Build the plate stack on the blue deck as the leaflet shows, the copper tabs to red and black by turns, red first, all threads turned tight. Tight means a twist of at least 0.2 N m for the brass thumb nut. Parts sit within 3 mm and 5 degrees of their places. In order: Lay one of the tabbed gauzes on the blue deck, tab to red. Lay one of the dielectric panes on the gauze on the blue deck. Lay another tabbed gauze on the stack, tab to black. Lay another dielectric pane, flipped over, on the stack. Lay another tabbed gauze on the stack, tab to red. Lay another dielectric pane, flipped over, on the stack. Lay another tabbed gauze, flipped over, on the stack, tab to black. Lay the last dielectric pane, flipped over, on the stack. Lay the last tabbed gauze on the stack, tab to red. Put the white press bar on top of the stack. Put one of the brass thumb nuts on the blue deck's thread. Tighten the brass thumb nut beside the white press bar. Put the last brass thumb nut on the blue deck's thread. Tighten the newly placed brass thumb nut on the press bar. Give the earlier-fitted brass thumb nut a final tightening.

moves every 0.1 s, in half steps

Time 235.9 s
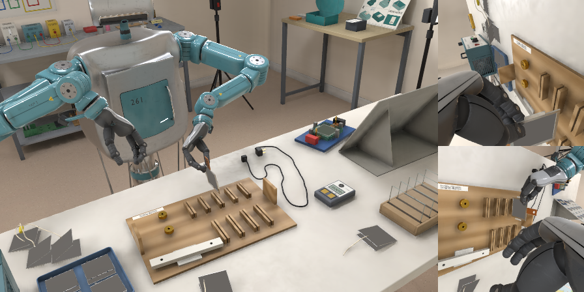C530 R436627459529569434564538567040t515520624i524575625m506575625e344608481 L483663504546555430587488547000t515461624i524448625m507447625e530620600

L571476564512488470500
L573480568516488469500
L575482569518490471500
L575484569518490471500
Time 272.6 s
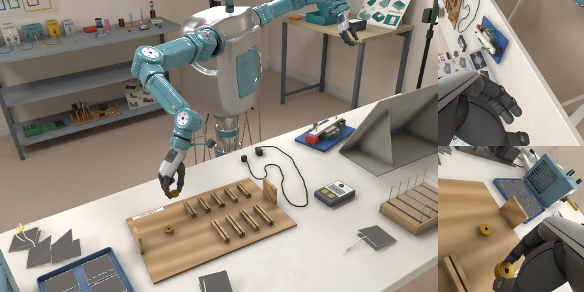C530 R459674488500600500437500422011t515529624i516565625m507545563e436597563 L654627700568573494547463581022t515472624i524435625m507434625e596592778

R581478565500466500500
R581480565502466500500
R583482566502466500500
R583482566502466500500
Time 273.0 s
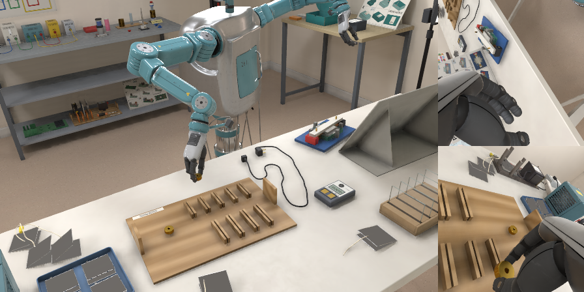C530 R475670500499600500456499410011t515529624i516565625m507545563e432594566 L654627700568573494547463581022t515472624i524435625m507434625e596592778

R581484566502466500500
R581486565502464498500
R583486564502464498500
R583486566502466500500
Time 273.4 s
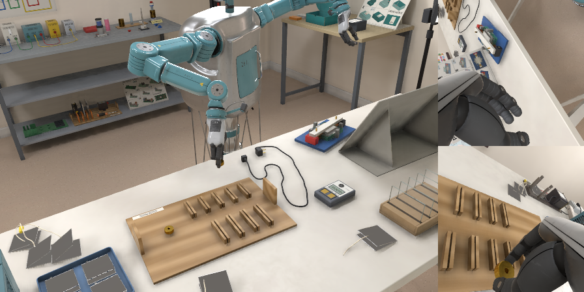C530 R495666516500600500484500401011t515529624i516565625m507545563e433595565 L654627700568573494547463581022t515472624i524435625m507434625e596592778

R583486566500466500500
R583488566500466500500
R583488566502466500500
R583490564502466500500
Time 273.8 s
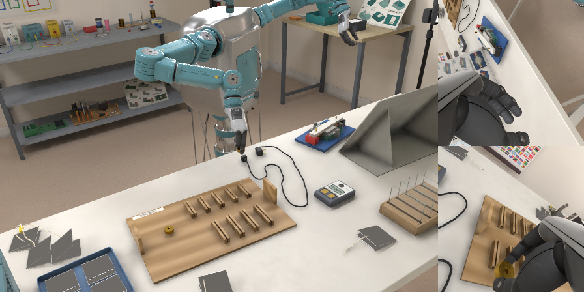C530 R513663530500600500509500400011t515529624i516565625m507545563e439598560 L654627700568573494547463581022t515472624i524435625m507434625e596592778

R583490564500466500500
R583490566500466500500
R583490566502466500500
R581492566502466500500
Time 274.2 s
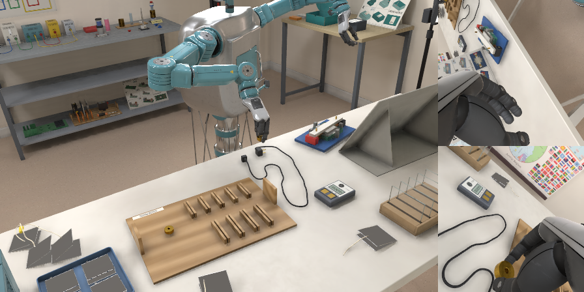C530 R531661544499600500534500406011t515529624i516565625m507545563e451606554 L654627700568573494547463581022t515472624i524435625m507434625e596592778

R581494566500466500500
R583494566500464500500e578530482
R583494566500464498500t503515496e579520486
R583494566502466498500
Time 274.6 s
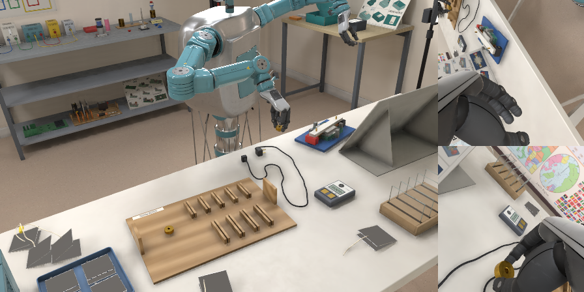C530 R547660556499600500555500416011t515529624i516565625m507545563e467612550 L654627700568573494547463581022t515472624i524435625m507434625e596592778

R583496566502466500500
R583498566500466500500
R583498566500466498500
R583500568500466498500
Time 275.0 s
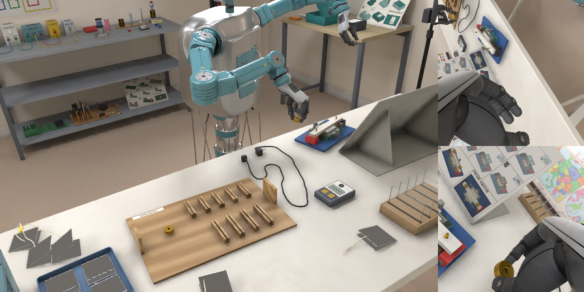C530 R567659572499600500576500435011t517529624i516565625m507545563e486617550 L654627700568573494547463581022t515472624i524435625m507434625e596592778

R581502568500466500500
R581506566502466500500e578512520
R583508566502466498500e577506525
R581510565500466498500
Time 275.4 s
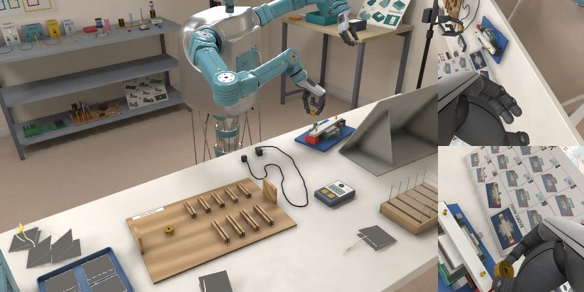C530 R585660586499600500590501456011t517529624i516565625m507545563e504620554 L654627700568573494547463581022t515472624i524435625m507434625e596592778

R581512565500464498500t500514496i502485495
R581520565502464498500
R578526563502466498500
R569532556500470500500
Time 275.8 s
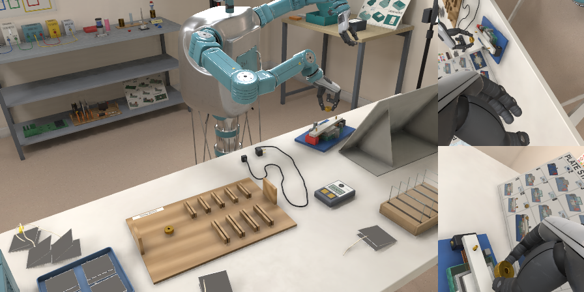C530 R603664600500600500598500481011t516529624i515565625m507545563e519623562 L654627700568573494547463581022t515472624i524435625m507434625e596593778

R558532546500474500500
R539526530500482498500
R523516519502488498500
R509508509
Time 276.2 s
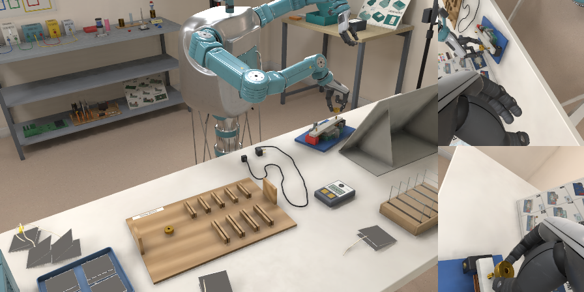C530 R612670607499600500600501496011t516529624i515565625m507545563e526625569 L654627700568573494547463581022t515472624i524435625m507434625e596593778

hold
hold
hold
R500504498e500494498
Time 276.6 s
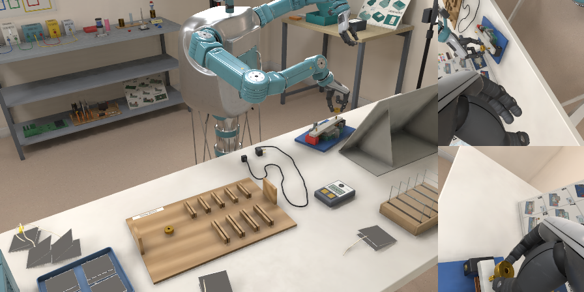C530 R612670607500600500600500497011t516529624i515565625m507545563e526625569 L654627700568573494547464581022t515472624i524435625m507434625e596593778

R500506498
R500508498
R500512500
R502512500
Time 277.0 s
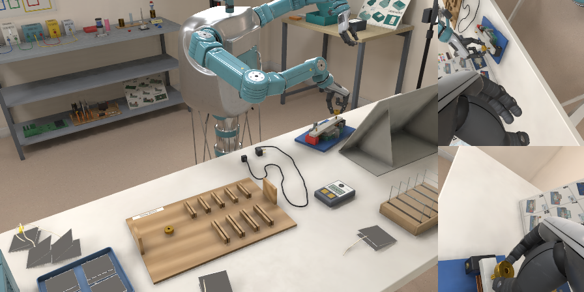C530 R612672607500600500600500496011t516529624i515565625m507545563e526625569 L654627700568573494547464581022t515472624i524435625m507434625e596592778

R502508500
hold
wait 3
R500502500
R500506500
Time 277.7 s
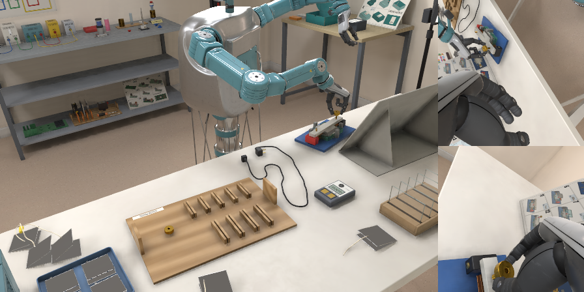C530 R613673607500600500600500496011t516529624i515565625m507545563e526626569 L654627700568573494547464581022t515472624i524435625m507434625e596592778

R498508500
R498508500
R500506500
R502506498
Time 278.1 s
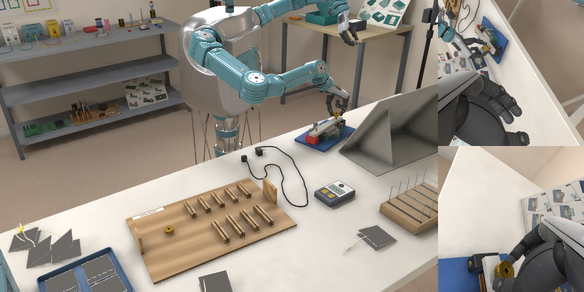C530 R612675607500600500600500496011t516529624i515565625m507545563e526627569 L654627700568573494547464581022t515472624i524435625m507434625e596592778

R500508500
R500508500
hold
R500502500
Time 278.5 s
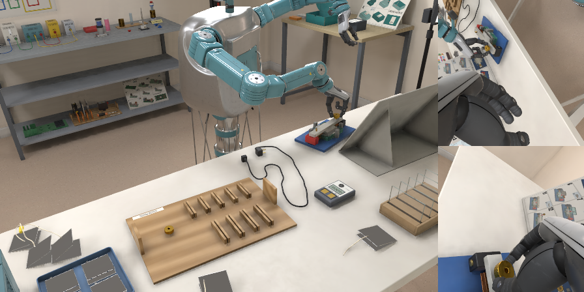C530 R613676607500600500600500496011t516529624i515565625m507545563e526628569 L654627700568573494547464581022t515472624i524435625m507434625e596592778

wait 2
Rt500504499i500497499m500500501
Rt500496500i500504500m500500502
Rt499496500i502504500m500500503
Rt493497500i507502500m500500503
Rt487502500i512498500
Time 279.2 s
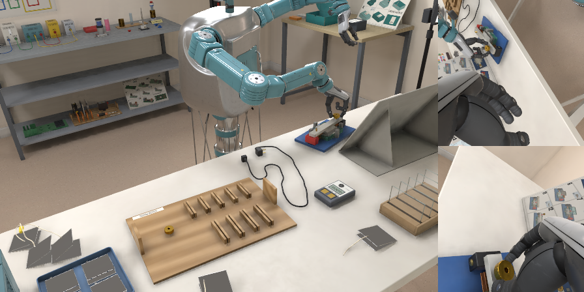C530 R613676607500600500600500496016t515526624i517568625m507545565e526628569 L654627700568573494547464581022t515472624i524435625m507434625e596592778

Rt485506500i514494500m500500502
Rt490508500i510493500
Rt498508499i503492499m500500502
Rt505510499i496491498
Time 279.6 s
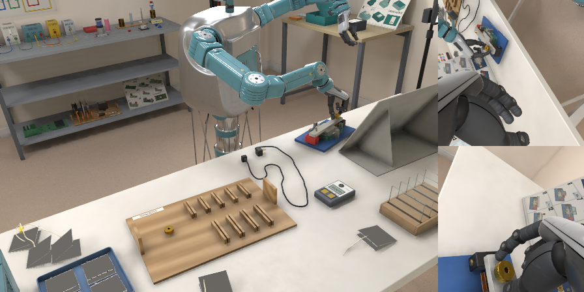C530 R613676607500600500600500496007t500531624i532562625m507545568e526628569 L654627700568573494547464581022t515472624i524435625m507434625e596592778

Rt508510499i494490498
Rt508506500i495493498
Rt508505500i495494498
Rt509505499i494494497
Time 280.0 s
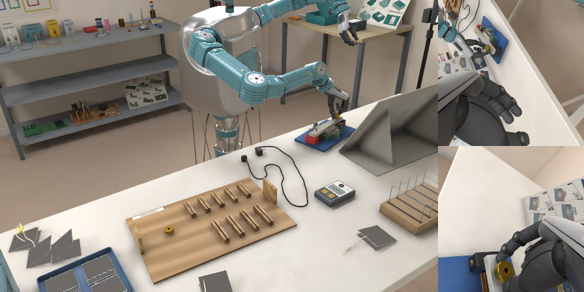C530 R613676607500600500600500496002t502535624i529559625m507545569e526628569 L654627700568573494547464581022t515472624i524435625m507434625e596592778

Rt510505499i494494498m500500501
Rt510505498i493494497
Rt511506498i493493497
Rt511507497i493492497
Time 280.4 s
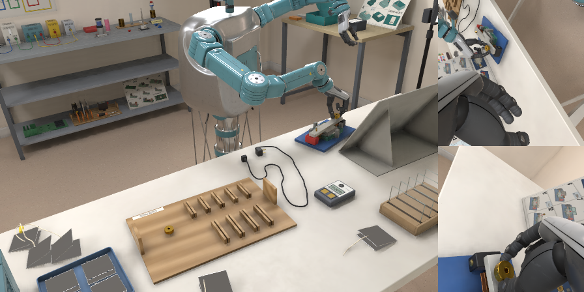C530 R613676607500600500600500497009t509530624i522564625m507545570e526628569 L654627700568573494547464581022t515472624i524435625m507434625e596592778

Rt510509497i495491497
Rt508510497
Rt504500500i498501500
Rt502497500i498504500
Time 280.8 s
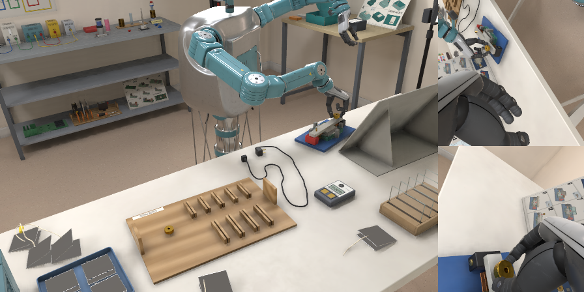C530 R613676607500600500600500496012t516528624i516565625m507545570e526628569 L654627700568573494547464581022t515472624i524435625m507434625e596592778

Rt501496500i499504500
Rt496497500i504503500
Rt489500500i511499500
Rt484505500i515495500
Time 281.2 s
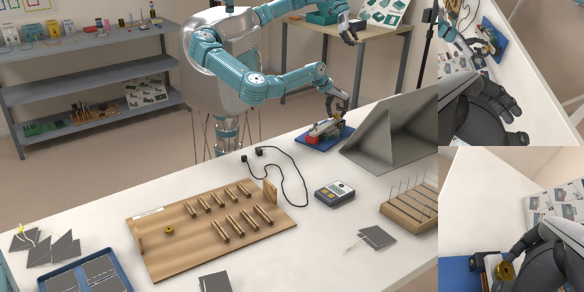C530 R613676607500600500600500496017t513525624i520569625m507545570e526628569 L654627700568573494547464581022t515472624i524435625m507434625e596592778

Rt485508500i513493500
Rt493509499i505492499
Rt502510499i498491498
Rt507510499i494490498
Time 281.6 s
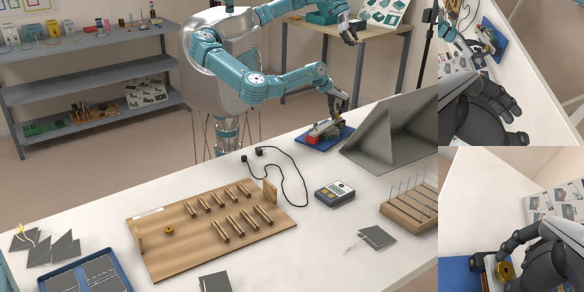C530 R613676607500600500600500496003t500534624i530560625m507545570e526628569 L654627700568573494547464581022t515472624i524435625m507434625e596592778

Rt509506500
hold
Rt509505499i495494497
Rt509505498i494494497
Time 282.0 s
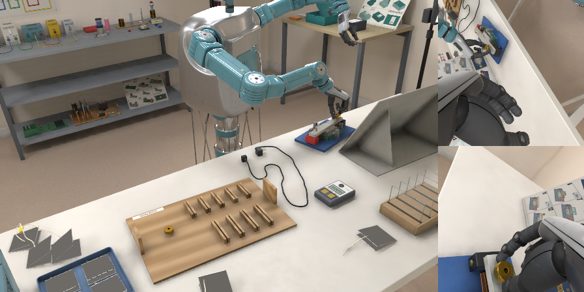C530 R613676607500600500600500496003t503534625i529560626m507545570e526628569 L654627700568573494547464581022t515472624i524435625m507434625e596592778

Rt510505498i493494497
Rt511506498i493493497
Rt511507498i493493497
Rt510508497i494492497
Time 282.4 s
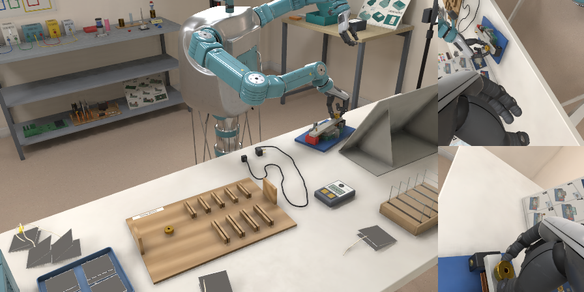C530 R613676607500600500600500496010t510530624i520564625m507545570e526628569 L654627700568573494547464581022t515472624i524435625m507434625e596592778

Rt509509497
Rt505500500i498500500
Rt503498500i499502500
Rt502496500i499504500
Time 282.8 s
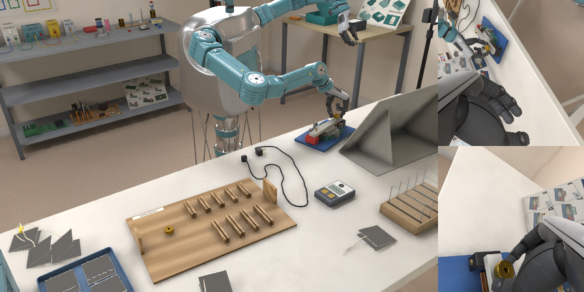C530 R613676607500600500600500496013t517527624i515566625m507545570e526628569 L654627700568573494547464581022t515472624i524435625m507434625e596592778

R500500500t498497500i501503500
Rt491499500i507501500
Rt485503500i513497500
Rt485507500i515493500
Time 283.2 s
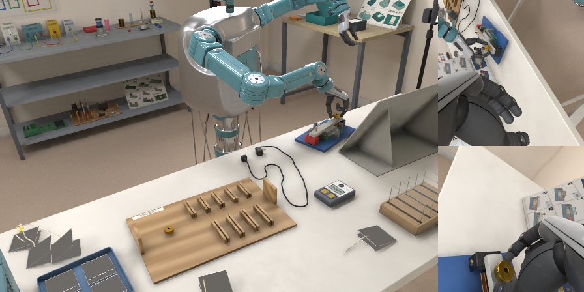C530 R613676607500600500600500496017t512525624i519569625m507545570e526628569 L654627700568573494547464581022t515472624i524435625m507434625e596592778

Rt490508500i509492500
Rt499509499i502492499
Rt506510499i496490498
Rt508510499i494490498
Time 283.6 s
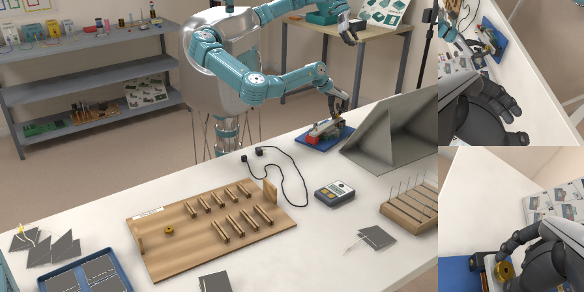C530 R613676607500600500600500496002t501535624i530560625m507545570e526628569 L654627700568573494547464581022t515472624i524435625m507434625e596592778

Rt508505500i495493498
Ri495494498
Rt509504499i494494497
Rt510505498i494494497
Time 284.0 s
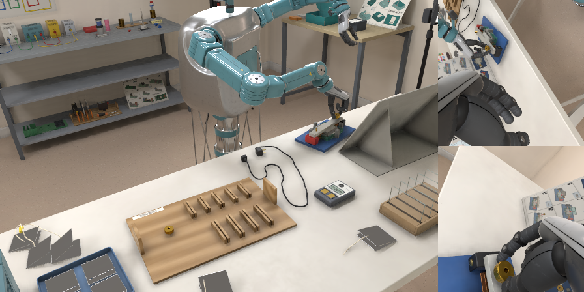C530 R613676607500600500600500496004t503534625i528561626m507545570e526628569 L654627700568573494547464581022t515472624i524435625m507434625e596592778

Rt511505498i493494497
Rt511507498i493493497
Rt510508497i493492497
Rt509509497
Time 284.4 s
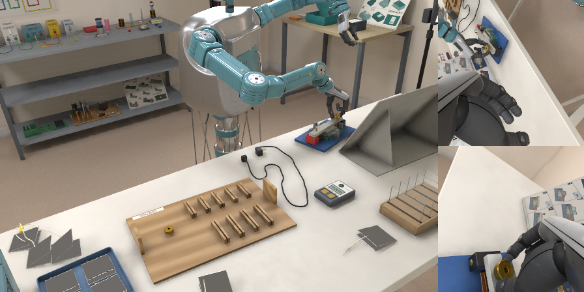C530 R613676607500600500600500496010t512529625i519565626m507545570e526628569 L654627700568573494547464581022t515472624i524435625m507434625e596592778

Rt508510497
Rt503499500i498501500
Rt502496500i498504500
Rt500496500i499504500
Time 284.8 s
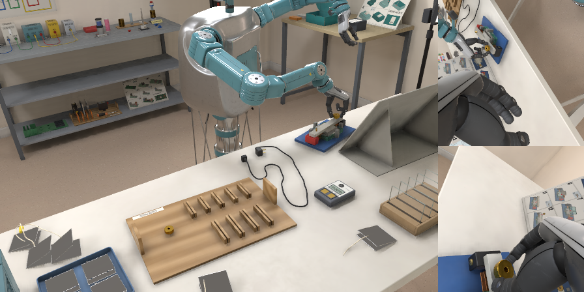C530 R612676607500600500600500496014t517527624i515567625m507545570e526628569 L654627700568573494547464581022t515472624i524435625m507434625e596592778

Rt495497500i505502500
Rt488501500i512499500
R500502500t484506500i515494500
Rt487508500i512492500
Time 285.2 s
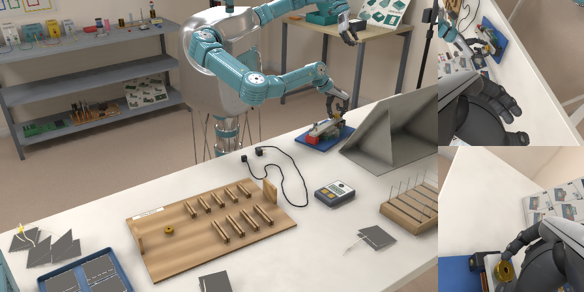C530 R613676607500600500600500496015t506526625i526567626m507545570e526628569 L654627700568573494547464581022t515472624i524435625m507434625e596592778

Rt495509499i504492499
Rt503510499i497491498
Rt507510499i494490498
Rt508506500i495493498
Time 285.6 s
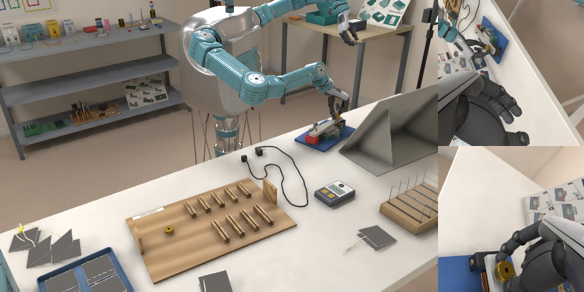C530 R613677607500600500600500496002t501535624i529559625m507545570e526628569 L654627700568573494547464581022t515472624i524435625m507434625e596592778

Rt508505500
Rt509505499i495494497
Rt510505498i494494497
Rt510505498i493494497
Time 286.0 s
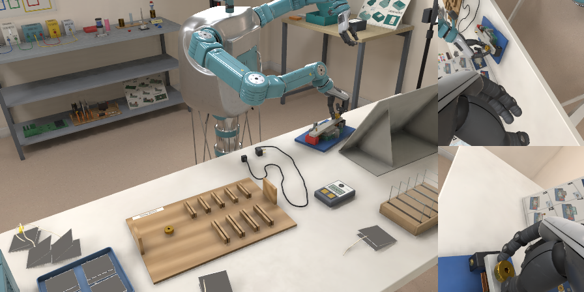C530 R613677607500600500600500497006t505533624i526562625m507545570e526628569 L654627700568573494547464581022t515472624i524435625m507434625e596592778

Rt511506498i493493497
Rt511507498i493492498
Rt510508498i494491498
Rt508509497
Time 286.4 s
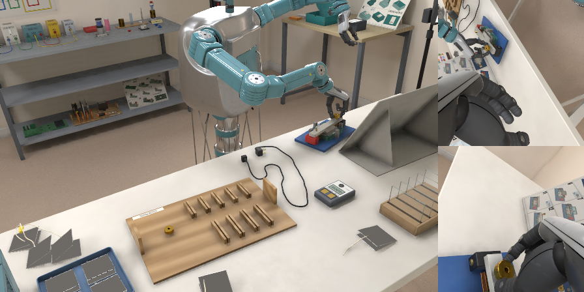C530 R613677607500600500600500496011t512529625i518565626m507545570e526628569 L654627700568573494547464581022t515472624i524435625m507434625e596592778

Rt504500499i498500499
Rt502497499i499503499
Rt501496500i499504500
Rt497497500i502503500
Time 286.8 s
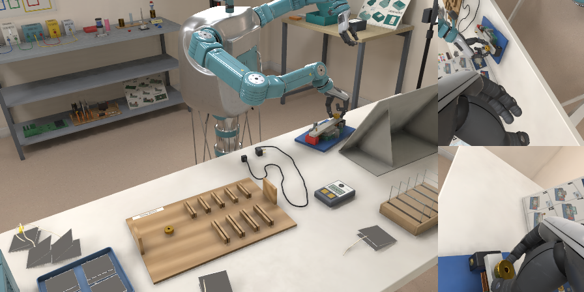C530 R612677607500600500600500496015t517526624i515568625m507545570e526628569 L654627700568573494547464581022t515472624i524435625m507434625e596592778

Rt490500500i509500500
Rt485504500i515496500
Rt485507500i514493500
Rt492508500i508492500
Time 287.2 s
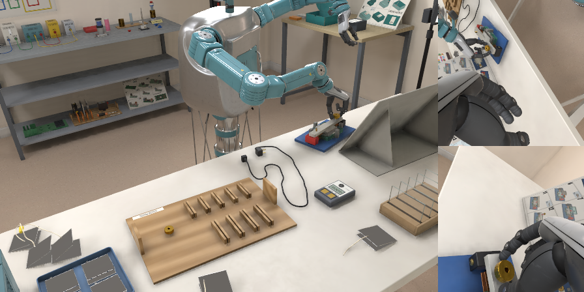C530 R612677607500600500600500496012t503528624i529565626m507545570e526628569 L654627700568573494547464581022t515472624i524435625m507434625e596592778

Rt500509500i500491499
Rt506510499i495490498
Rt508509499i494491497
Rt508505500i495493498
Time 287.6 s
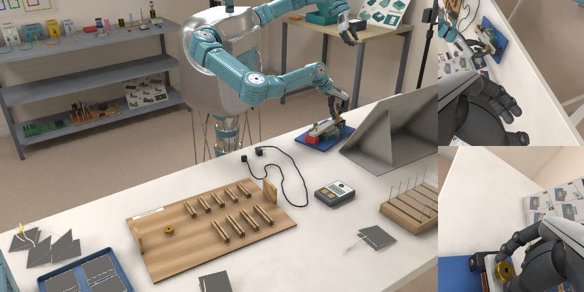C530 R613677607500600500600500496002t501535624i530559625m507545570e526628569 L654627700568573494547464581022t515472624i524435625m507434625e596592778

Rt509504500i495494498
Rt509505499i494494497
Rt510505498i493494497
Rt511506498i493494497
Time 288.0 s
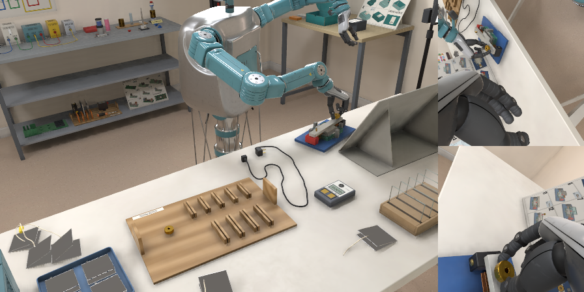C530 R613677607500600500600500497007t505532625i525562626m507545570e526628569 L654627700568573494547464581022t515472624i524435625m507434625e596592778

Rt511507497i493493497
Rt510508497i494492497
Rt509509497
Ri498490498
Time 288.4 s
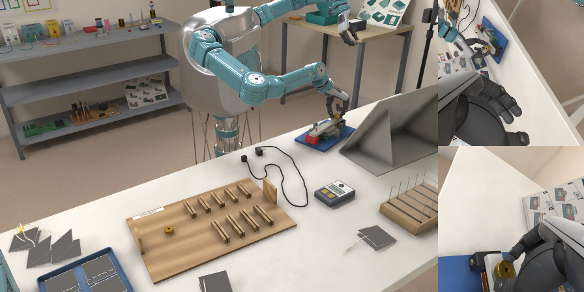C530 R613677607500600500600500496011t515529624i517565625m507545570e526628569 L654627700568573494547464581022t515472624i524435625m507434625e596592778

Rt503498500i498502500
Rt502496500i499504500
Rt499496500
Rt493498500i506502500
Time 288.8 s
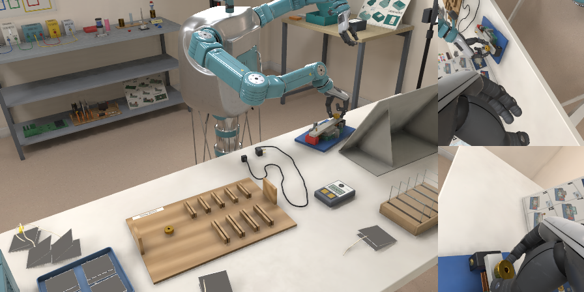C530 R613677607500600500600500496015t517526624i515568625m507545570e526628569 L654627700568573494547464581022t515472624i524435625m507434625e596592778

Rt486502500i512498500
Rt484506500i515494500
Rt489508500i511492500
Rt497509500i504492499
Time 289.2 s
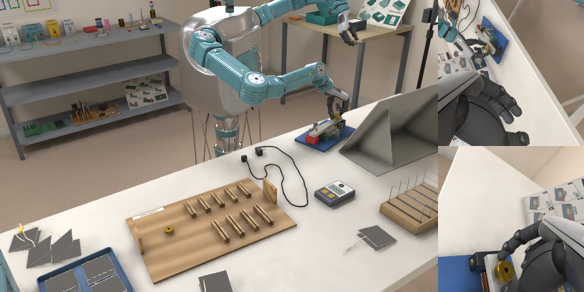C530 R613677607500600500600500496010t501529625i530564626m507545570e526628569 L654627700568573494547464581022t515472624i524435625m507434625e596592778

Rt504510499i497491498
Rt507510499i494490498
Rt508506499i495493498
Ri495494498
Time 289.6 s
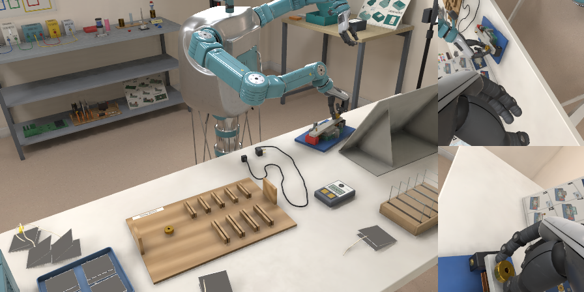C530 R613677607500600500600500496002t502535624i529559626m507545570e526628569 L654627700568573494547464581022t515472624i524435625m507434625e596592778

Rt509504499i494494497
Rt510505499i494494497
R500500500498500500500t510505498i493494497
Rt511506498i493493497
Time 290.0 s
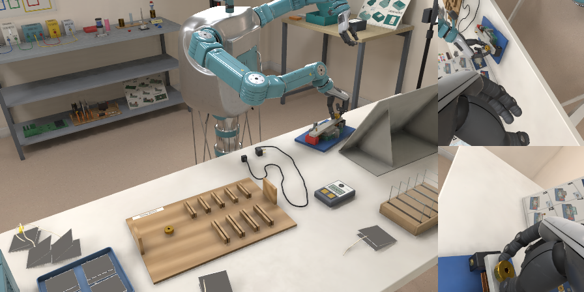C530 R613677607500600500600500497007t506532625i525562626m507545570e526628570 L654627700568573494547464581022t515472624i524435625m507434625e596592778

Rt511508497i494492497
Rt510509497i495491497
Rt508510497
Rt504500500i498501500
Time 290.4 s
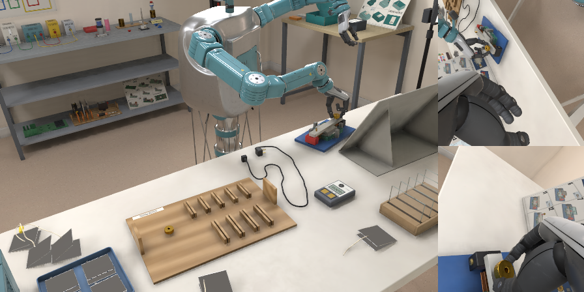C530 R613677607500600499600500497011t515528624i516565625m507545570e526628570 L654627700568573494547464581022t515472624i524435625m507434625e596592778

Rt502497500i499504500
Rt501496500i499504500
Rt496497500i503503500
Rt489500500i510499500
